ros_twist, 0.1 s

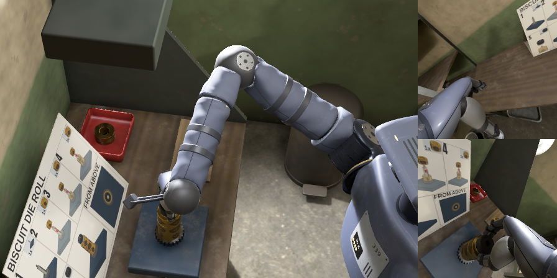R 498 -242 166, 0 -1 -100, -8 -100 1, 42, tips 14 17 124, 24 74 126, 5 75 126, -10 43 56, -22 42 51. L 488 251 271, 0 0 -100, -100 0 0, 96, tips 15 12 123, 21 -106 124, 4 -106 125, -13 -107 122, -28 -104 102. Base. Camera 654 611 1520, -17 -59 -79, -97 24 3

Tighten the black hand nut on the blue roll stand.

right_twist: {linear: {x: 0.006, y: -0.001, z: 0.004}, angular: {x: 0.01, y: -0.02, z: 2.01}}
right_gripper: {position: 0.048}
right_thumb: {thumb_x: -0.001, thumb_y: -0.019, thumb_z: 0.000}
right_index: {index_x: 0.003, index_y: 0.020, index_z: 0.000}
right_middle: {middle_x: 0.000, middle_y: 0.023, middle_z: 0.000}
right_ring: {ring_x: 0.000, ring_y: 0.000, ring_z: 0.000}
right_little: {little_x: 0.000, little_y: 0.000, little_z: 0.000}
left_twist: {linear: {x: 0.000, y: 0.000, z: 0.000}, angular: {x: 0.00, y: 0.00, z: 0.00}}
left_gripper: {position: 0.096}
left_thumb: {thumb_x: 0.000, thumb_y: 0.000, thumb_z: 0.000}
left_index: {index_x: 0.000, index_y: 0.000, index_z: 0.000}
left_middle: {middle_x: 0.000, middle_y: 0.000, middle_z: 0.000}
left_ring: {ring_x: 0.000, ring_y: 0.000, ring_z: 0.000}
left_little: {little_x: 0.000, little_y: 0.000, little_z: 0.000}
cmd_vel: {linear: {x: 0.000, y: 0.000}, angular: {z: 0.00}}
